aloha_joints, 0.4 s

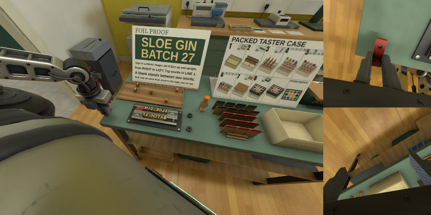R joints 155 85 -128 128 -69 107 -135, 285 -339 256, 0 0 -100, 0 100 0, 110. L joints 52 112 -79 137 -99 63 51, 214 400 59, 0 0 -100, 38 -92 0, 18. Torso joints 406. Base. Head 31 52. Camera 104 39 452, 53 32 -79, 52 -85 0
[0.901, 1.954, -1.380, 2.390, -1.736, 1.095, 0.893, 0.16, 2.697, 1.487, -2.235, 2.241, -1.213, 1.876, -2.362, 1.00, 0.406, 0.000, 0.000, 0.000, 0.550, 0.907]

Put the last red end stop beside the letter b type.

[0.911, 1.679, -1.206, 2.460, -1.760, 1.331, 0.767, 0.13, 2.697, 1.487, -2.236, 2.241, -1.213, 1.876, -2.363, 1.00, 0.406, 0.000, 0.000, 0.000, 0.549, 0.907]
